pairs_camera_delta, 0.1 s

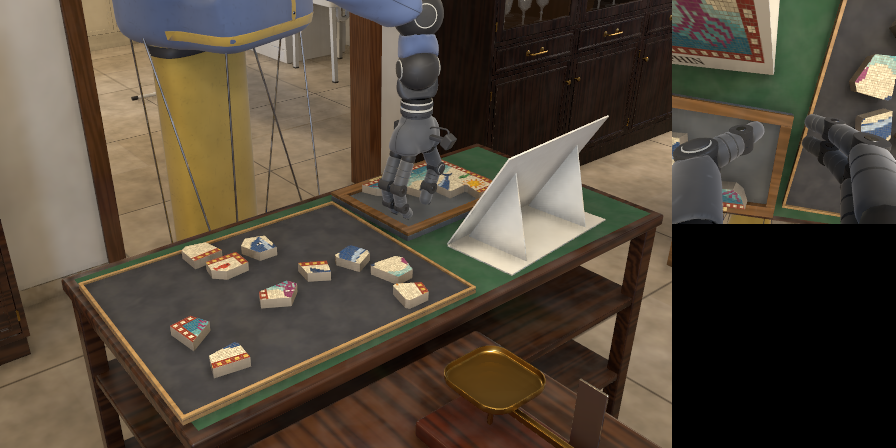R 152 -46 1446, 2 89 46, -72 33 -61, 50, tips 0 -37 177, 15 36 178, -15 35 178. Camera 710, -2 -89 -46

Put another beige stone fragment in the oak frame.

position x=-25 y=+24 z=-45 rotation rx=-0.4 ry=-2.2 rz=-1.2 grip=+1 thumb thumb_x=+0 thumb_y=-1 thumb_z=+0 index index_x=+0 index_y=+0 index_z=+0 middle middle_x=+0 middle_y=+0 middle_z=+0
